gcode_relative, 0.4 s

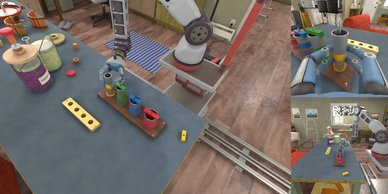R 714 -177 79, 83 47 -29, 50 -87 2, 29, tips 19 -21 147, 18 24 147, -18 23 146, -18 -22 146. Camera 1034 262 623, -52 -37 -77, -64 77 6

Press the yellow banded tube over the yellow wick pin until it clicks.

G91 G1 X0.0 Y0.4 Z0.6 A0.0 B0.0 C0.0 S46.5
M100 (thumb) -1.0 -11.3 0.0
M100 (index) 0.0 9.3 -0.5
M100 (middle) 0.0 11.1 0.6
M100 (ring) 0.0 -11.0 0.5
